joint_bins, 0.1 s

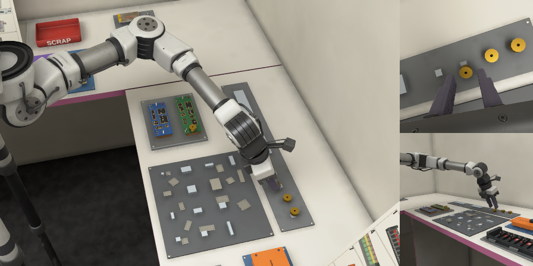R joints -28 90 101 101 116 69 -69, 803 -203 40, 41 -7 -91, -17 -99 0, 34. Torso joints 663. Base. Camera 389 -861 1018, 21 65 -73, 95 -31 0

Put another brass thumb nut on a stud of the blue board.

126 125 129 128 133 122 126 78 128 128 128 128
